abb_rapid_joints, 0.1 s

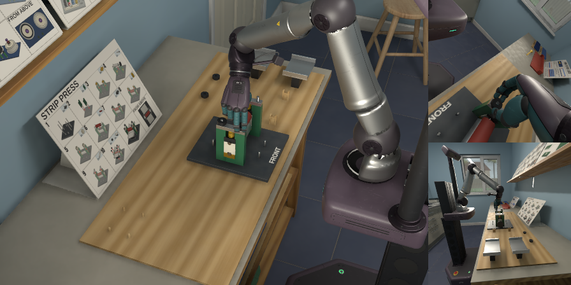R joints 1 26 -21 102 -141 -81 40, 430 -22 174, -1 0 -100, -22 98 0, 18, tips 15 30 124, 24 63 125, 6 62 124, -10 41 57, -22 41 52. Torso joints 654. Base. Camera 15 1202 1237, 28 -70 -66, -93 -38 0
MoveAbsJ [0.9,25.9,-21.1,101.5,-140.8,-81.2,40.1], vmax, fine, tool0;
g_MoveTo 18.0;
Set_thumb [14.7,29.7,123.8];
Set_index [24.2,63.2,125.1];
Set_middle [5.9,62.2,124.5];
Set_ring [-10.3,41.5,56.8];
Set_little [-21.7,41.1,51.6];
Set_torso [654.0];
Set_base [0.0,0.0,0.0];

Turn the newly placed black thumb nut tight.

MoveAbsJ [-0.4,17.7,-25.0,113.4,-129.1,-64.4,58.4], vmax, fine, tool0;
g_MoveTo 3.2;
Set_thumb [18.7,60.4,110.8];
Set_index [21.5,46.9,119.1];
Set_middle [5.4,48.4,118.4];
Set_ring [-10.5,41.6,56.6];
Set_little [-21.5,41.6,51.0];
Set_base [-0.1,0.0,0.0];
